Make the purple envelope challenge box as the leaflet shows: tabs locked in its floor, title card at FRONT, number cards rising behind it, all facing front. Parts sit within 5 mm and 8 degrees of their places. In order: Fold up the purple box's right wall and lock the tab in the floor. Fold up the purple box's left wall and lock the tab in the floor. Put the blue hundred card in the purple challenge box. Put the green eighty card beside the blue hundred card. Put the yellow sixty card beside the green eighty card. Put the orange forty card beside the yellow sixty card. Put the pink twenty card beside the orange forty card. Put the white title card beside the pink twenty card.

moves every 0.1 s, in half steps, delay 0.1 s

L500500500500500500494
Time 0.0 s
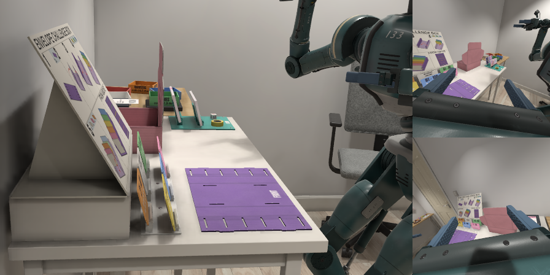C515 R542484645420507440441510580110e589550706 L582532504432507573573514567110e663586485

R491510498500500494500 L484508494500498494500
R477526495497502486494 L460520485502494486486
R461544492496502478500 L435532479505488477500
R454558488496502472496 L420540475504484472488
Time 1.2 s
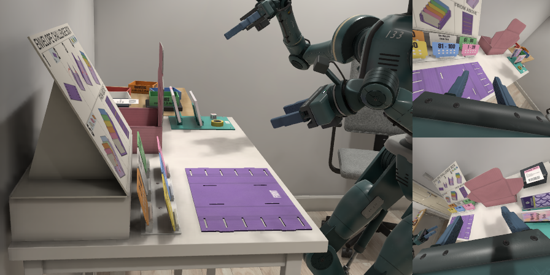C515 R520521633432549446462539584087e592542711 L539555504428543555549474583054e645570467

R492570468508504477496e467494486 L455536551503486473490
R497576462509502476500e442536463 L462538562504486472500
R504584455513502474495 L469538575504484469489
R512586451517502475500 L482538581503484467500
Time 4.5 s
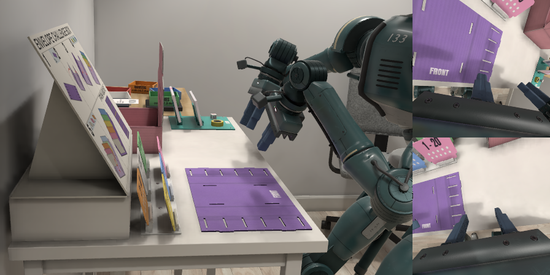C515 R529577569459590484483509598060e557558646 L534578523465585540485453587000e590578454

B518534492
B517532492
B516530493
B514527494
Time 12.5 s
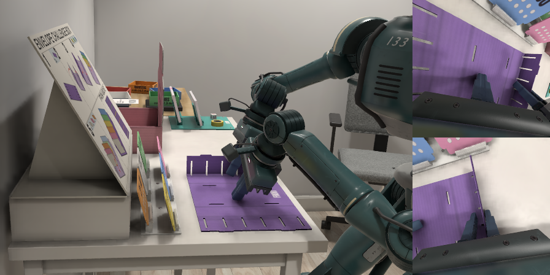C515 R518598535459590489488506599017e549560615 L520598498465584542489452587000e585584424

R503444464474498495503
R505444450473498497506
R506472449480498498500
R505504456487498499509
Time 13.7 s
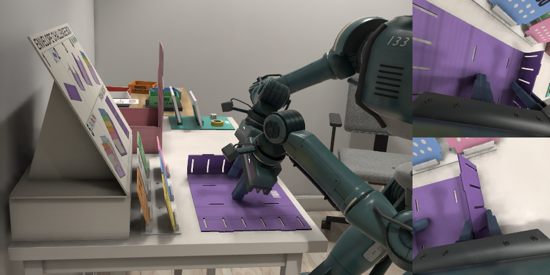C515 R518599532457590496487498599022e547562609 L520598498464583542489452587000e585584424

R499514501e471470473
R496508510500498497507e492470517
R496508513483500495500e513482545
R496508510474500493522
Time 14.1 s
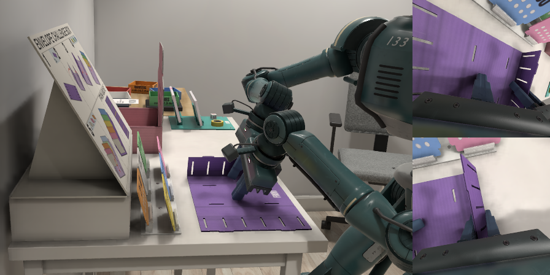C515 R518598532456590502487492599024e541556605 L520598498465583542489451587000e586584424

R500508492470500494500
R502504477472500496520
R503488467474500495500
R504474463474500495509
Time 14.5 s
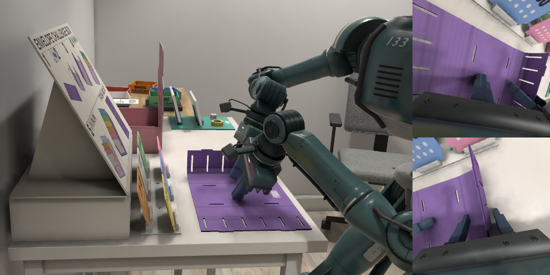C515 R519598529460590481487515598056e546556614 L520598498465583542489452587000e585584424

R504452457470500497500
R504442452466500496505
R506452443467498494500
R506470443467498494500
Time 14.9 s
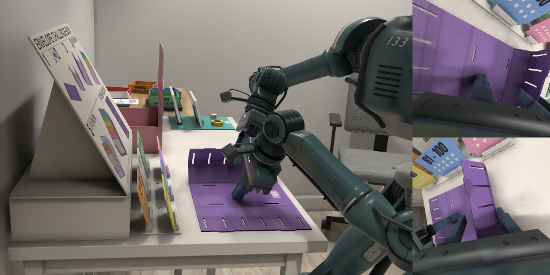C515 R519588522462585464489534593068e547555615 L520598498465584542489452587000e585584424

R505488453469500496503
R503500470472500496476e518514513
R501508490479500497500
R497510506
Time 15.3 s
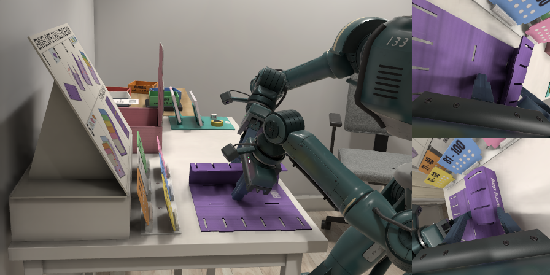C515 R520586514464577448489552585064e548558615 L520598498465584542489452587000e585584424

R498506509
R497504503497498500500
hold
hold
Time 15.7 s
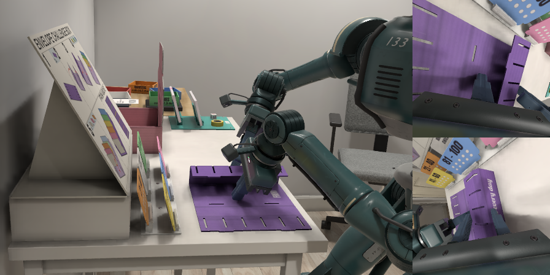C515 R520587515464576445489555583044e551558619 L520598498465584542489452587000e585584424

hold
hold
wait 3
R497508506501502499500
R496516513504502498497
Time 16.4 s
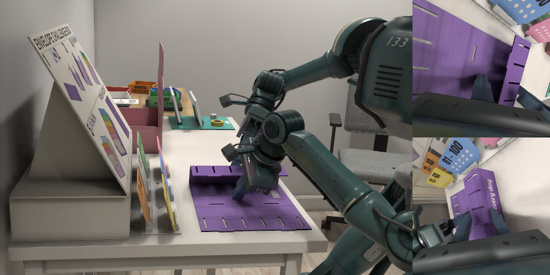C515 R520587516464576445489555583044e551558619 L520598498465584542489452587000e585584424

R495522517513500501500
R494524519521500503490
R495524517521500503500
R495524514518500501490
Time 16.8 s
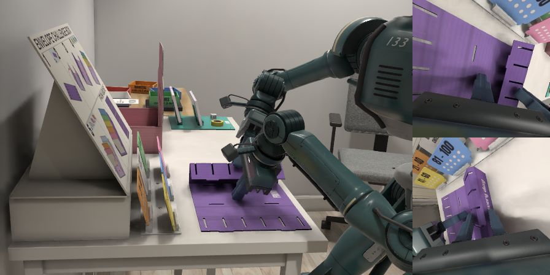C515 R520590520463581454489545588032e551558619 L520598498465583542489452587000e585584424

R496522513520500502500
R495520509524500503496
R496518504520500502500
R497512500511500500500
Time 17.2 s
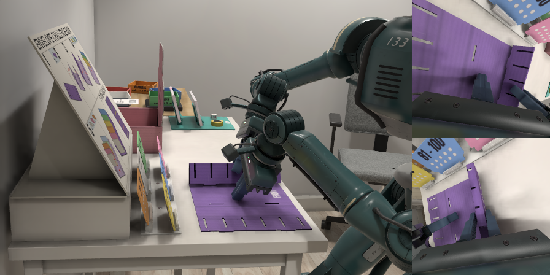C515 R520593522461586466488532594022e548558615 L520598498465583542489452587000e585584424

R499508499
hold
R497504500
R497504500500500500490
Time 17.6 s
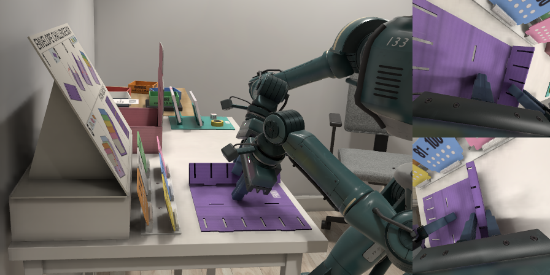C515 R520594521461587469488529595022e547558613 L520598498465583542489452587000e585584424

hold
hold
hold
R497504497501500499500
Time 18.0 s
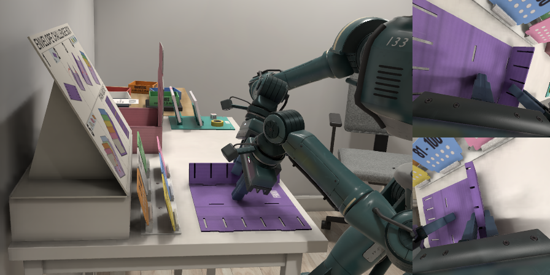C515 R520594522461587469488529595017e547558613 L520598498465584542489452587000e585584424

R498510493508500500494
R498516490517500502500
R500524489523500502500
R500532489526500502500
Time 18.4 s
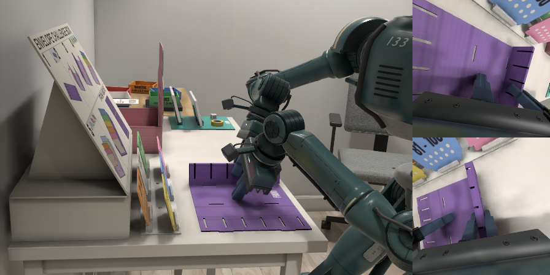C515 R520595521459589479487517598017e543558607 L520598498465584542489452587000e585584424

R498530490528500502500
R498524493530500500500
R498520496520500499500
hold
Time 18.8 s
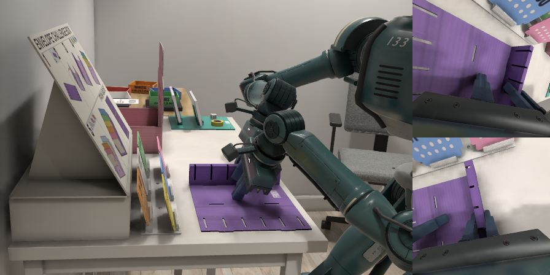C515 R520596520457590496487498599017e538557597 L520598498465583542489452587000e585584424

hold
R497502500500500500500
hold
hold
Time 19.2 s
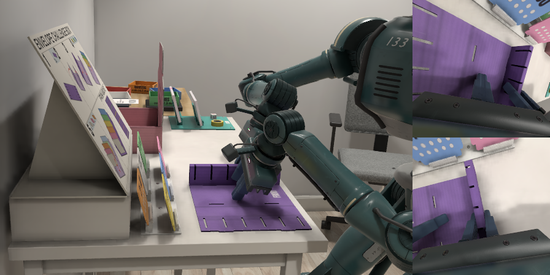C515 R520596520457590496487498599016e538557597 L520598498465583542489451587000e585584424

hold
R496502499500500500520
hold
hold
hold
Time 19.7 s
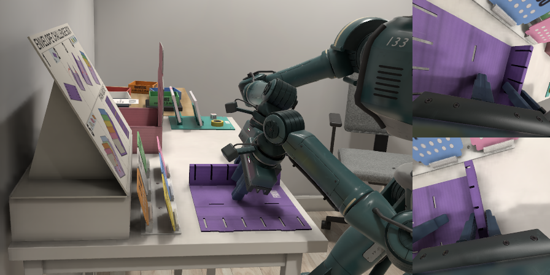C515 R520596520457590496487498599027e538557597 L520598498465583542489451587000e585584424

L501528499497500494510
R499508507501500499500 L501510496496500496507
R498514514503500497518 L504486490491500498517
R498510520504500498500 L506472470486498501500
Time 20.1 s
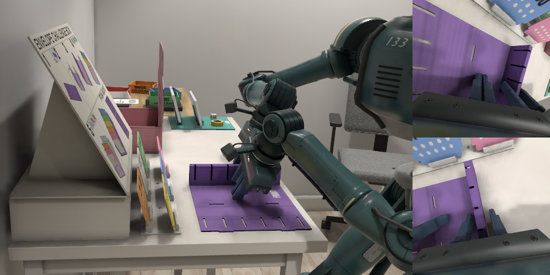C515 R519597521457590496487498599036e538557597 L520598498466584542489452587003e585584424

R498502523504500498531 L509466454480498504526
R498498523503500500500 L513478441476498505500
R495498523501500501532 L516496433473498505521
R497498521501500501500 L517506429473498505500
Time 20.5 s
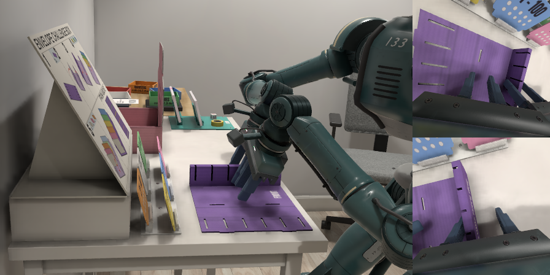C515 R519597525458591498487496599067e539557601 L522593489463588530489464592032e583580420

R497500521503500500532 L515506427473498505518
R498508514 L514506431473498505500
R499516507 L513508436475496507506
R500524503 L509516454482498505500
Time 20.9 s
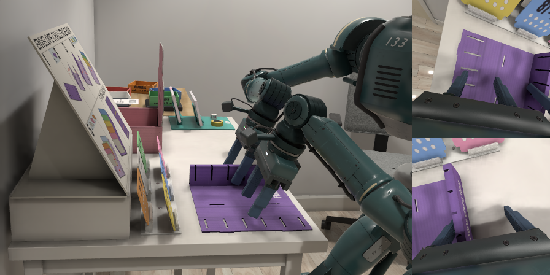C515 R518598529458591500487495599103e541556605 L525593473459590512488482598058e587575411

R500528500 L506526476490500502500
R500530500 L502524491
hold
L497504500
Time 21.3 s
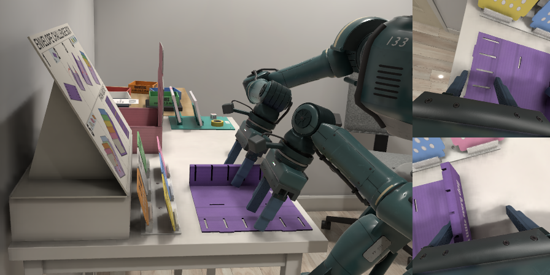C515 R518599530456590496487498599107e542557606 L527597467456590503488491599060e592574407

hold
hold
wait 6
L496504499
hold
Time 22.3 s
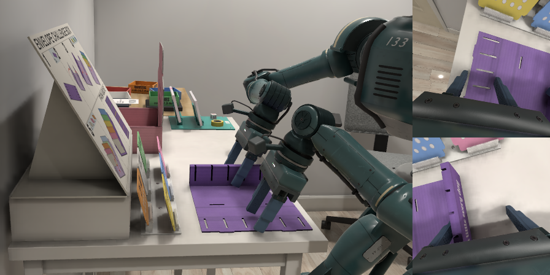C515 R518599530457590496487499599107e542557607 L527597467456590503488491599060e591574407

hold
hold
L497506497
L499512499
L496510507499498499500
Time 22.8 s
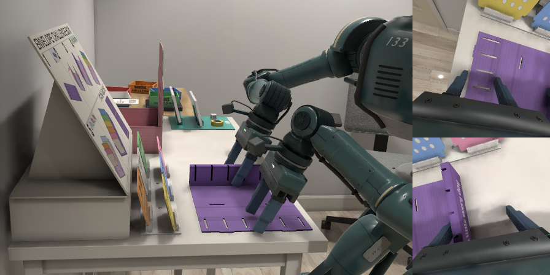C515 R518599530457590496487499599107e542557607 L527598467456590503488490599060e592574407

L495510517
L497508519
L496502513506502500500
L499476507514502499500
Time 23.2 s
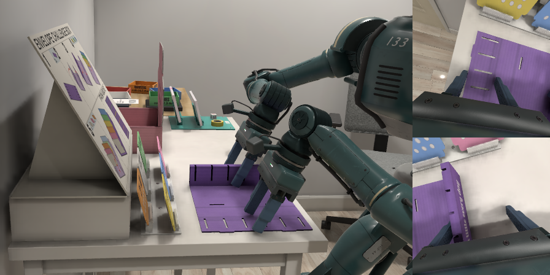C515 R518599530457590496487498599107e542557607 L526598468456590500486493599062e589575410

L499446510523502502500
L496434531527502503500
L492446544528500504500
L496488516528500504497
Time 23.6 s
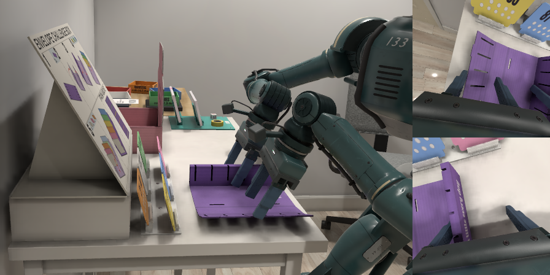C515 R518599530457590496487498599106e542557607 L526589470456589511487482597062e589573408

L502534472527502503494
L505556450527502503500
L503554462526500505491
L498526490524498503500
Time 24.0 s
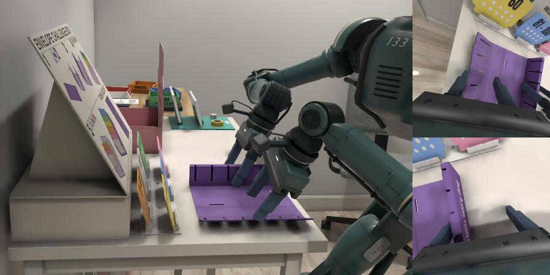C515 R518599530457590496487499599107e542557607 L527592467454584527488464592056e601573402

L497496519523500502488
L494490530513500501500
L494496530503500500485
L495506523489500498500
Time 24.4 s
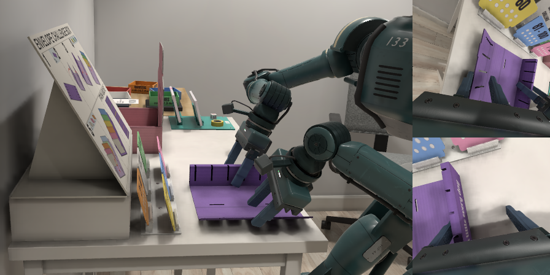C515 R518599530457590496487498599107e542557607 L527594468452579539489451586036e608573400

L496514513476500497486
L497520506467500494500
L499522504463502493490
L499520504462502495500
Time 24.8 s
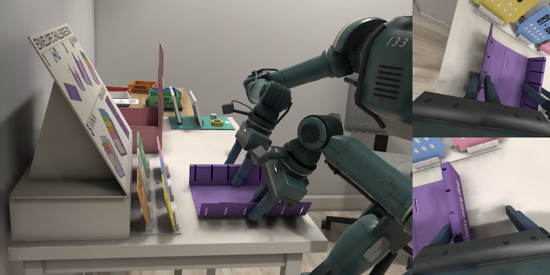C515 R518599530457590496487498599107e542557607 L526596470454585526488465593015e600576405

L499516504460500493500
L499516501459498492500e432494533
L500514500457500493494e427476526
L499514501457500493500e426466521
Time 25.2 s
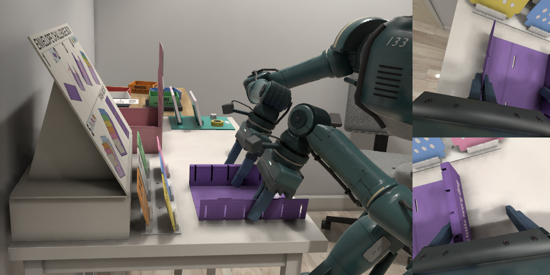C515 R518599530457590496487499599107e542557607 L526598472457590502487492599005e587576412

L500514500460500493500e432466524
L499514499474500495500e458478516
hold
hold
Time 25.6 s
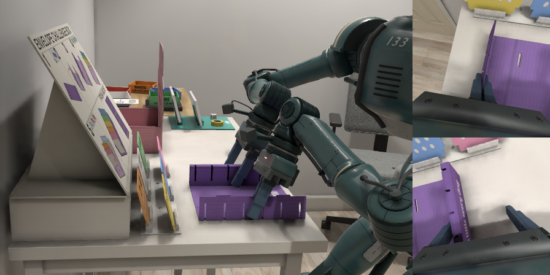C515 R518599530456590496487499599107e542557607 L526598472459589479487518598003e574569416

L500514497513500501500e515492475
L500510497526500502517e526480456
L500508497520500502500e521484468
hold
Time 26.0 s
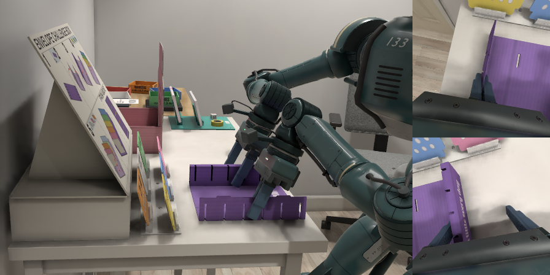C515 R518599530456590496487499599107e542557607 L526598472458590488487508599003e576567411

hold
L499508499
hold
hold
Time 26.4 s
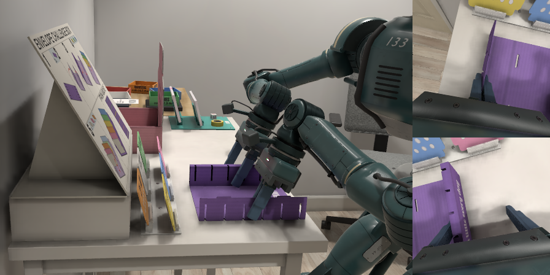C515 R518599530457590496487499599107e542557607 L526598472458590490487505599006e577566410

hold
L499508504501500499500
L498510511513500501500
L495508520526500502496
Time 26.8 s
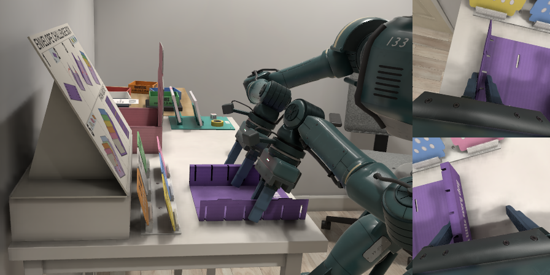C515 R518599530457590496487498599107e542557607 L526598471458590490487505599019e577566410

L495488520526500502500
L495460520523500502500
L494442533524500503503
L491444546526502505507
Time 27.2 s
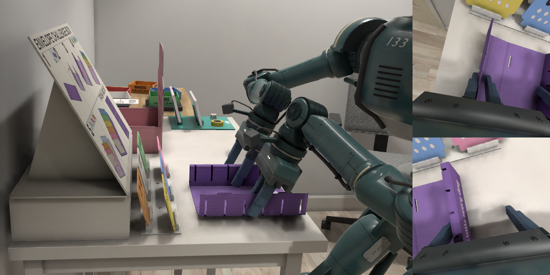C515 R518599529457590496487498599107e542557607 L526593475457590506486487598018e580565407

L492472547520502505500
L493502540511500502509
L495522517503500500500
L498528490494502497497
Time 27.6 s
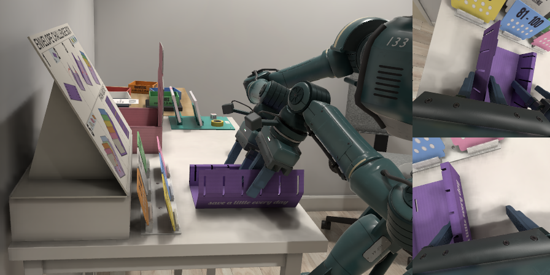C515 R518599530457590496487498599107e542557607 L525588482455588516487476596036e578567410

L502538474483502498500
L502550472473500497492
L502552477469500496500
L500546494469500496487e468496525
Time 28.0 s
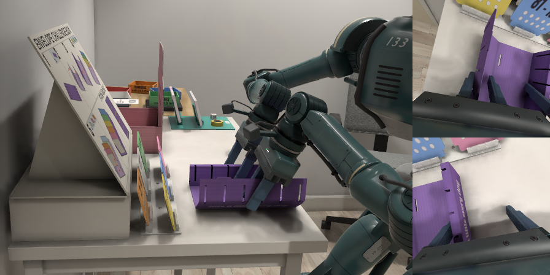C515 R518599529457590496487498599107e542557607 L525595478456590505487488598028e579567410

L499538507467500491500e448486536
L498522511467500491490e441480541
L499506501483502495500e464472513
L500500492504502498509e498468476
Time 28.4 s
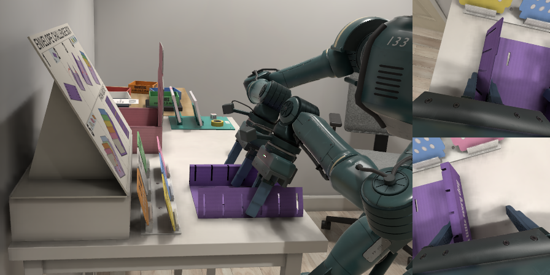C515 R518599529456590496487498599107e542557607 L525598478458590485486510599019e570564416

L501502487518500501500e525480458
L498504496527500503525e538494459
L496504510531500504500
L494500521531500504520
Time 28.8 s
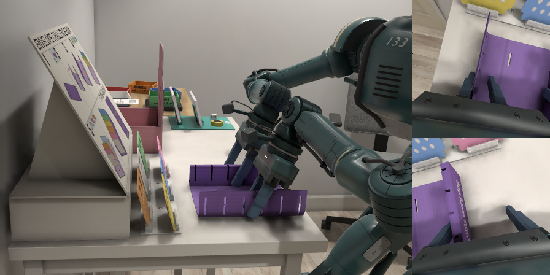C515 R518599530457590496487499599107e542557607 L526598476458591495487499599036e573560409

L493486529527500503500
L493470531526500505510
L492452539528500504500
L491442546533500503505
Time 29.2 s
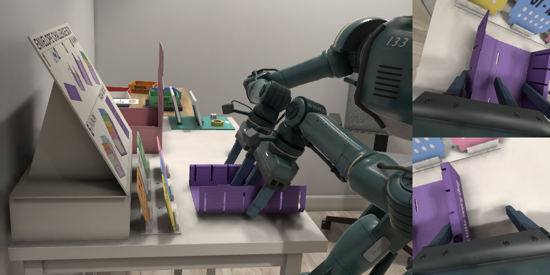C515 R518599529457590496487499599107e542557607 L525593483454588516487475596062e577560406

L489452553534502504500
L491468554531502504500
L492486544528500504503
L493500531528500504476
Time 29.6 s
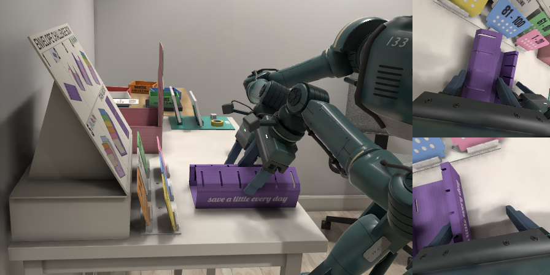C515 R518599529457590496487498599107e542557607 L523584491453582533488457589068e577561407

L498510509520500502500
L500512492510500501500e526500481
L500508492e516494482
L498506496503500500500
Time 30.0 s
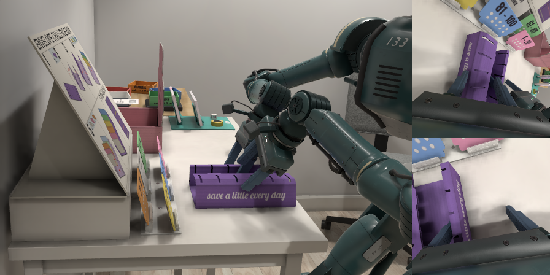C515 R518599530457590496487499599107e542557607 L523585494451575544489445583053e582563405

hold
hold
hold
hold
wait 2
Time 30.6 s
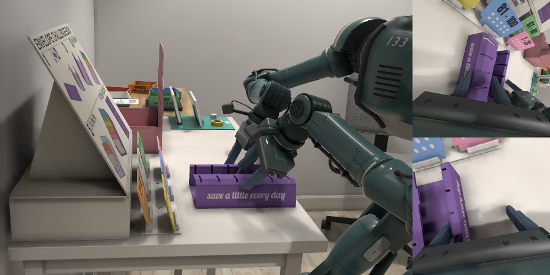C515 R518599530457590496487499599107e542557607 L523585493451575545489444582044e582563404

hold
L501510493499502499500
L505516486496502499497
L505522480486502498500
L502524480479502497491
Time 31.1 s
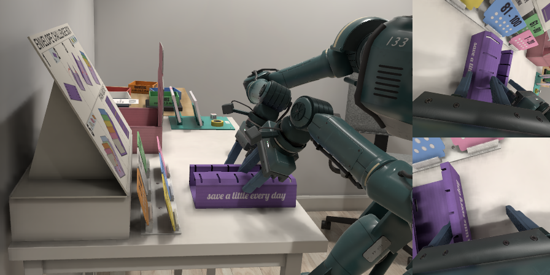C515 R518599529457590496487499599107e542557607 L524587491452576543490446584041e584562403

L499524483479500497500
L499526483483500498490
L499522486480500498500
L498520490476500497496
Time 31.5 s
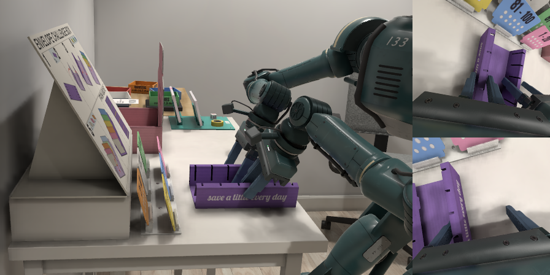C515 R518599529457590496487499599107e542557607 L525591488453582532490459591024e582562404

L498514496481500497500
L497512500490500496500
L497508500
hold
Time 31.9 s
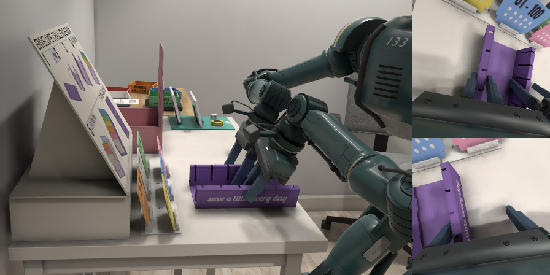C515 R518599529457590496487499599107e542557607 L525593488454586522489470595022e577562407

hold
L497506497499498499490
hold
L499504499500500500500
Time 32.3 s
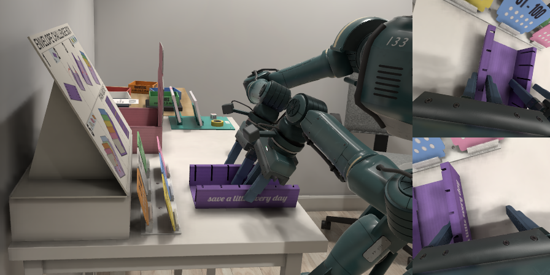C515 R518599529457590496487499599107e542557607 L525593487454586521488471595017e577562408

L497502500
L497506503496500499500
L496512507487500499494
L496520510480500498500
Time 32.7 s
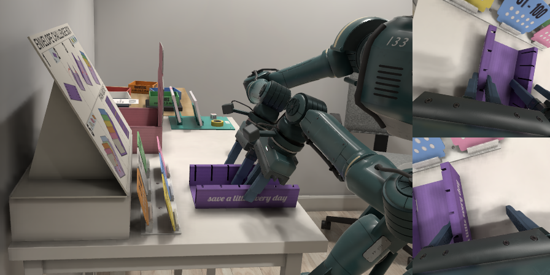C515 R518599529456590496487498599107e542557607 L525593487454587519488473596017e576562408

L496528510477502495500
L498530509473502494500
L499526507469502493500e455492543
L499520504474502493500e460484534
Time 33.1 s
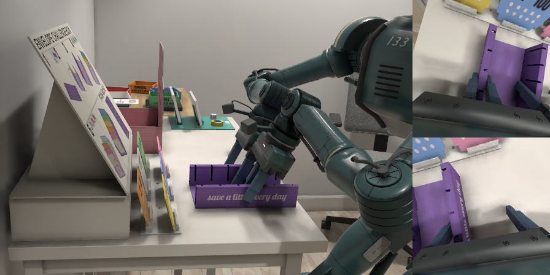C515 R518599529456590496487498599107e542557607 L524595488455589499487495599017e566561418

hold
L499516501496502496500
hold
hold
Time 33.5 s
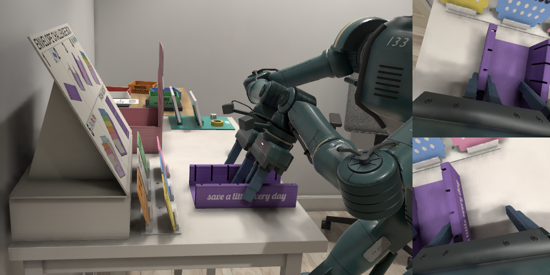C515 R518599529456590496487498599107e542557607 L524595489456590494487501599017e563560420

L499516501500502497514
hold
hold
hold
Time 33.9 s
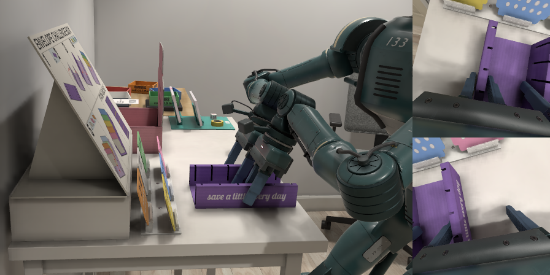C515 R518599530457590495487499599107e542557607 L524597489457590494488501599030e563560420

R501510499508502497492 L499486499503500500500e495484493
R504484493504502496500 L499456499508500500500e489460482
R505448483499500499478 L496434499513504501500e492454476
R505412480492500500500 L490428502513510501500
